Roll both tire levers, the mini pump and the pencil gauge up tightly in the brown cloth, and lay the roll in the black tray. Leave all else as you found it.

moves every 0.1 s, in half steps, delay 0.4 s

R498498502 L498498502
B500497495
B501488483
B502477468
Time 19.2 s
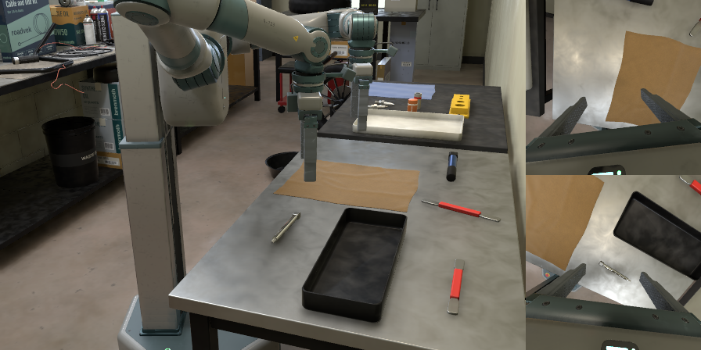C522 R524612530500600500498500400128e449514501 L568615629500600500498500400128e565556714

B503467453
B503459442
B503454435
B503452432
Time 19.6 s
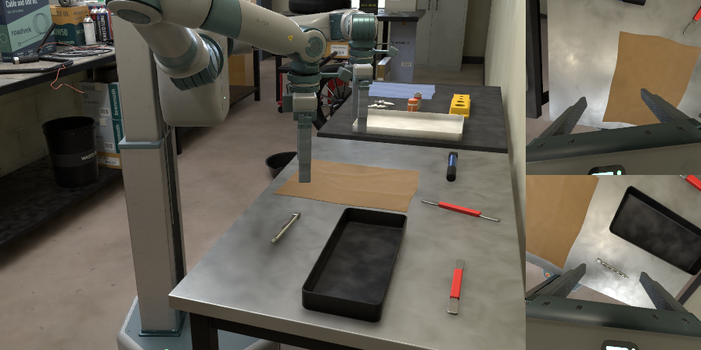C522 R519611525500600500495500400128e446514498 L567615622500600499495499400128e566556709

B503454434
B503459440
B502466450
B502475463
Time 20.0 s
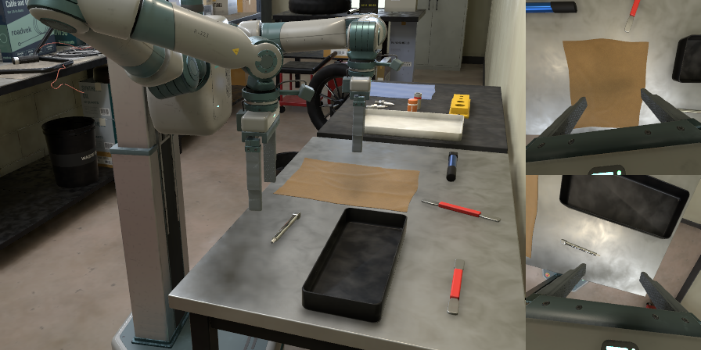C522 R495612493500600500477500403128e420514483 L559616579500600500477500403128e574556669

B501485479
hold
hold
hold
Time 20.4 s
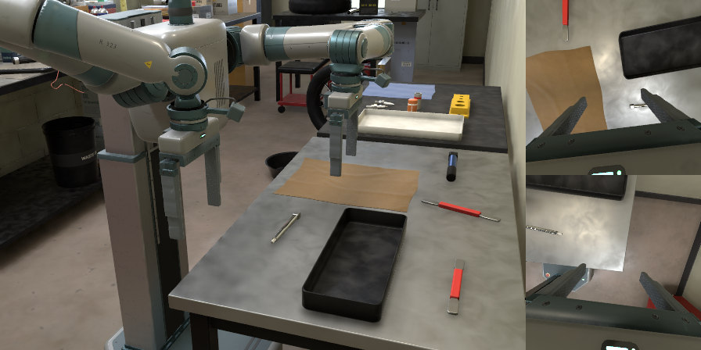C522 R466612469500600501461501408128e389514471 L544615543500600501460501408128e575555627

hold
hold
hold
hold
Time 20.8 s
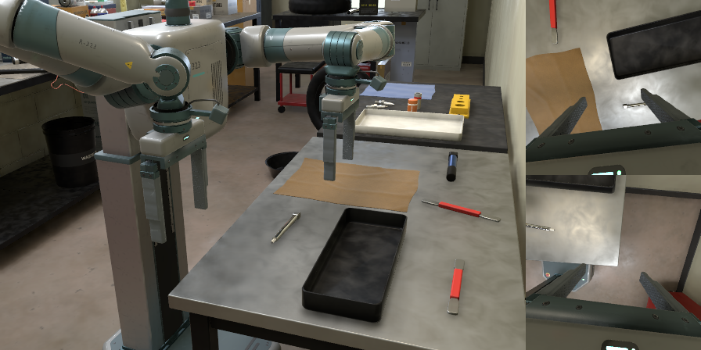C522 R463611467500600500458500409128e383514469 L542615540500600500458500409128e574556618

hold
hold
R500498502 L498498502
R502500498500500498500
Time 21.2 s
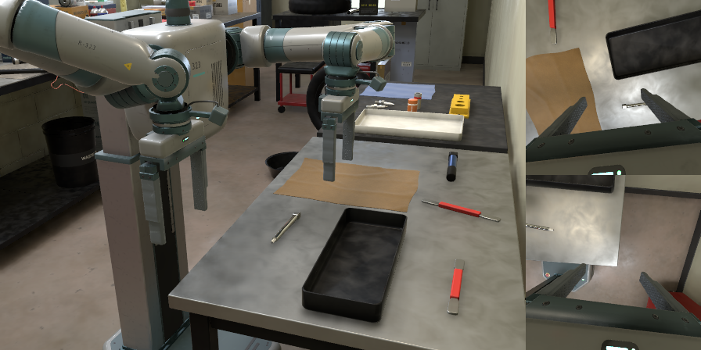C522 R462612466500600500458500409128e382514469 L542615539500600500458500409128e573556618

R504500496502500496500
R507500491502500496500e495524488
R511500489504500494500e495530486
R517502485503498492500e495540482
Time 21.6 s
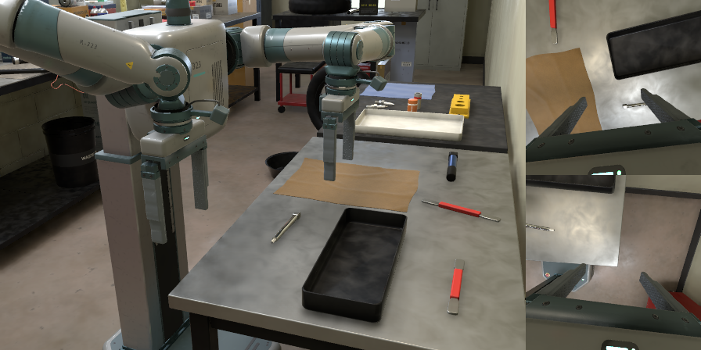C522 R463612467500600500459500409128e383514469 L542615539500600500458500409128e574556618

R521504480503498490500e494544480
R524506478505498490500e494554476
R528508474505498488500e496560476
R532510473507496487500e498570472
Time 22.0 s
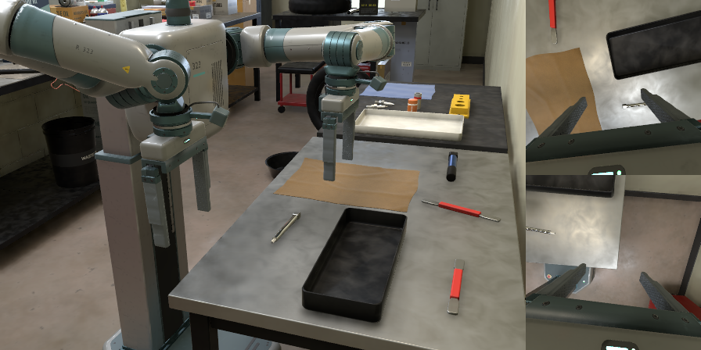C522 R464612464503600502459503409128e382517468 L542615539500600500458500409128e574556618

R536510471507494485500e500574472
R542512469509494483500e504578472
R546516468509494483500e508584471
R550518470509494483500e514588471
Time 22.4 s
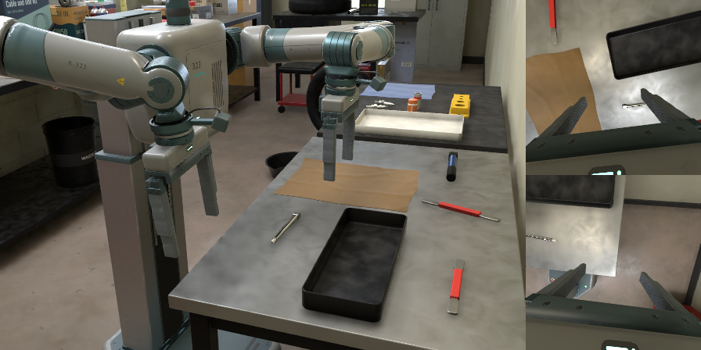C522 R469614460510599506461509409128e380526464 L542615539500600500458500409128e574556618

R556518472509492481500e522596470
R564520473509490481500e532600469
R570522476511488481500e542602469
R577524480511486481500
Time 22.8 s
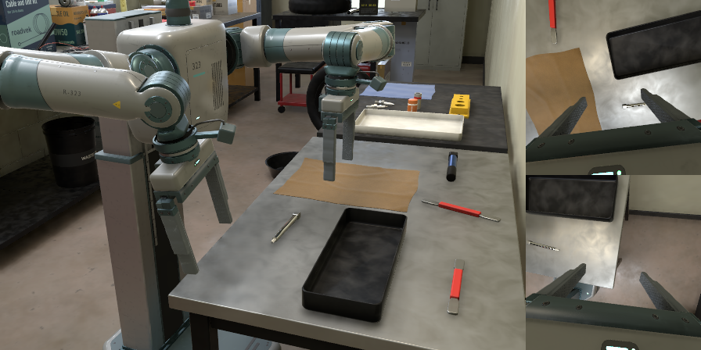C522 R477617454520597512466519408128e380539460 L542615539500600500458500409128e574556618

R583524485511486481500
R590524491509484481500e574596476
R596522496509482481500e585588479
R605518504509480481500e597580482
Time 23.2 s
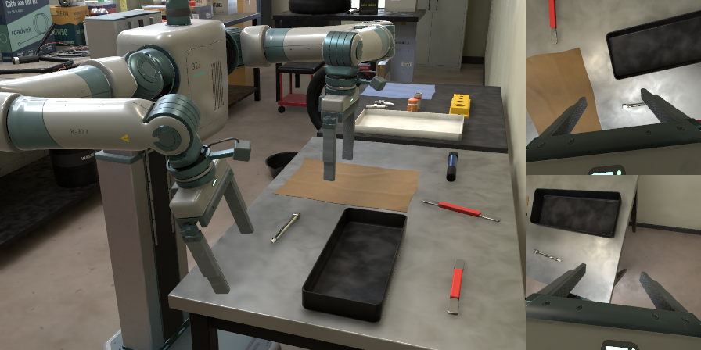C522 R489621448530593521475529408128e385556454 L542615539500600500458500409128e574556618

R611516513509478481500e603578488
R616512521507476481500e610572493
R619508529507474481500e622560496
R621502537505472482500e627550502
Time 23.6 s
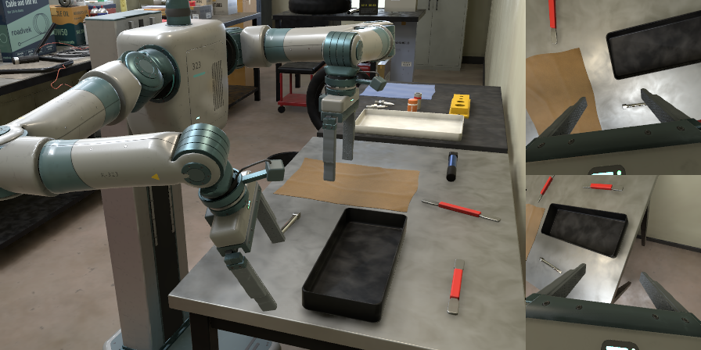C522 R506625446537588531489537408128e397573450 L542615539500600500458500409128e574556618

R626496546503472484500e633538508
R624492552501470484500e635528513
R623488559499468486500e638516519
R619488563495466486500e638502523
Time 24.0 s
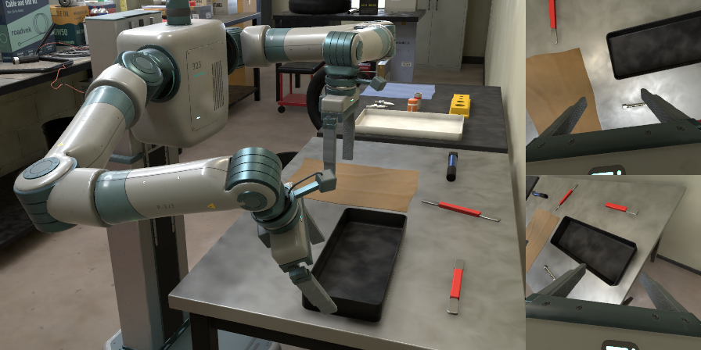C522 R527628450541581542508542410128e417586448 L542615539500600500458500409128e574555618

R616490567491464489500e639494531
R608494568485462491500e637484537
R599498566481460493500e634470542
R589500559476458496500e626458546
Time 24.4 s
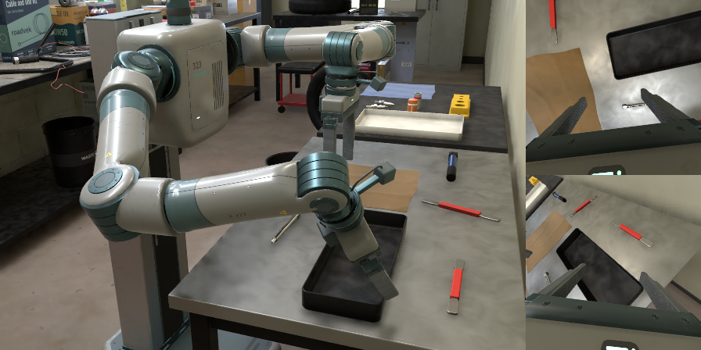C522 R550627459539577551530542414128e441592450 L542615539500600500458500409128e574555618

R580502550470458496500e620448549
R567502537464456499500e610438552
R556500522462458501500e601436554
R545494507462460501500e590438553
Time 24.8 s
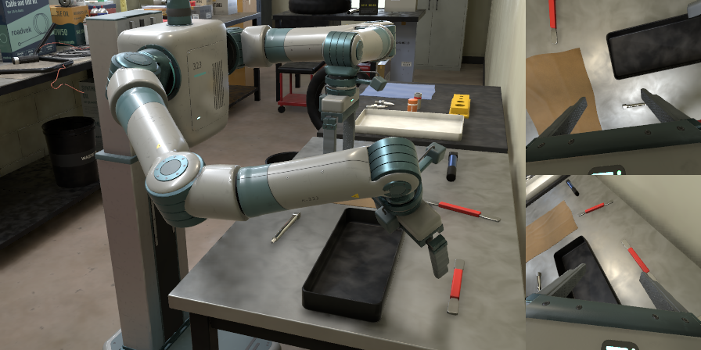C522 R570627470530579553553533422128e465589456 L542615539500600500458500409128e574555618

R534490493462464503500e574438550
R525484484462468505500e564442549
R518480478464472505500e558448546
R514476475468474504500e550452544 Le500502498
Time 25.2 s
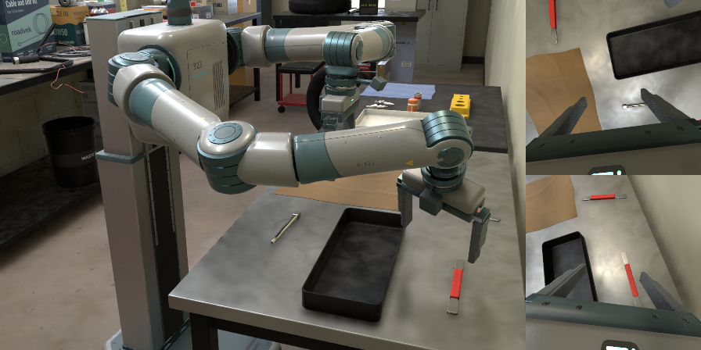C522 R582628476517589542573517434128e486579464 L542615539500600500458500409128e573555618

R510474473470478504500e543456539
R508474471472482504500e537460535
R506472473476484504500e533466534
R502472476480486504500e530472530
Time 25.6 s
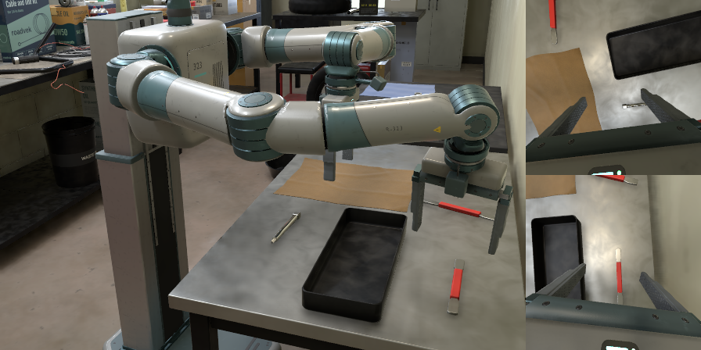C522 R587625473507597523585506448128e497568472 L542615539500600500458500409128e573555618

R501478482482488503500e526480526
R499480486486492503500e520482523
R499486490490496503500e516488521
Re515496517
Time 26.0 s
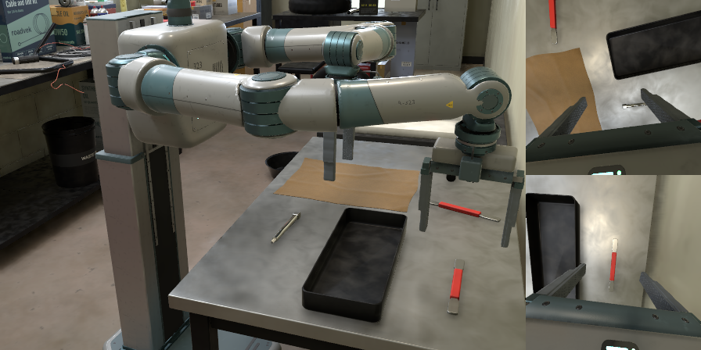C522 R589621467502600508591501458128e502560477 L542615539500600500458500409128e573555617

R498494500498498500500
hold
hold
hold
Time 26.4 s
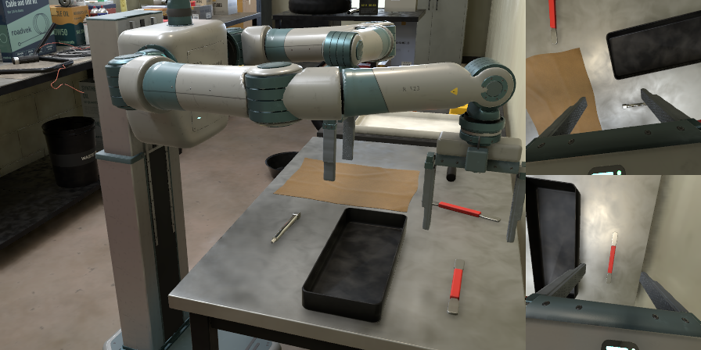C522 R589618464500600501593500462128e505556480 L542615539500600500458500409128e573555617

hold
hold
R494496506
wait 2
R496496504
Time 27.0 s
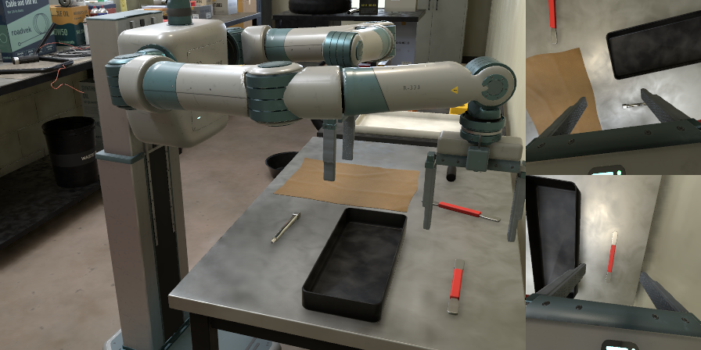C522 R589618464500600500593500463128e505556480 L542615539500600500458500409128e573555617

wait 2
R496506504498500500460 L516502505500502500460
R496518506498500500460 L541508507500504500460
R495538508498500500460 L579518510500508500460
R495554510500502500460 L609526511500510500460
